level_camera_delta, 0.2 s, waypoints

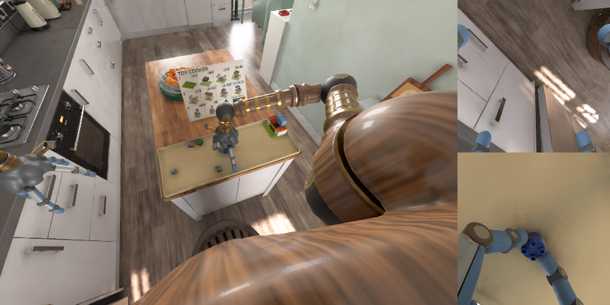R -14 734 475, 0 100 0, 94 0 35, 28, tips 0 -24 179, 137 0 165, 0 23 179, -139 0 164. L -682 603 216, 0 100 0, 91 0 42, 195, tips 0 110 179, 110 0 179, 0 -110 179, -110 0 179. Camera 766, 0 85 52, 100 0 0

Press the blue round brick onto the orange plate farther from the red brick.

R501495501500500500484t500515493i499500501m500478488r500500500 L500500500500500500500
